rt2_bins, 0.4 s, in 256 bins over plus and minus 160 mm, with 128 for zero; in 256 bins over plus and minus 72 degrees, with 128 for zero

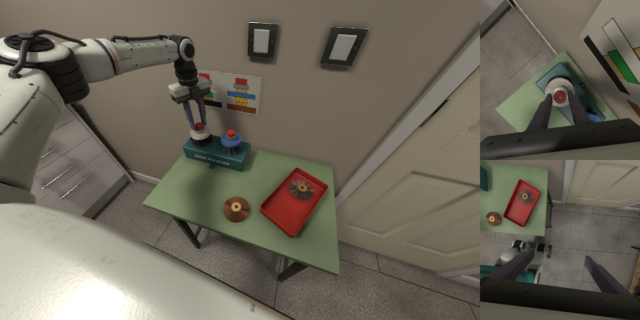R 320 -312 373, 0 0 -100, 0 -100 0, 128. L 586 393 163, 0 0 -100, 89 -46 0, 39. Base. Head 22 48. Camera 143 30 546, 62 25 -74, 38 -93 0

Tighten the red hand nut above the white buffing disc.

0 128 128 128 128 128 128 0 128 128 129 128 128 213 177 128 128 128 128 128
